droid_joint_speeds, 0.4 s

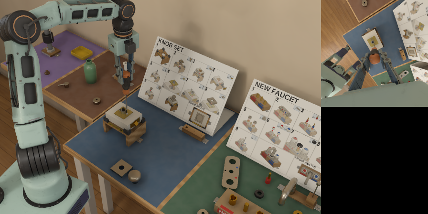R joints -45 31 -67 92 -151 -77 -90, 507 -19 1104, -1 1 -100, 90 -44 -1, 31. Torso joints 358. Base. Camera -475 -615 1963, 68 31 -66, 42 -91 1

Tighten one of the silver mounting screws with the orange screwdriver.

[0.08, -0.11, 0.20, 0.01, -0.14, 0.05, -2.12, 1.00, -0.001, 0.000, 0.000, 0.000]
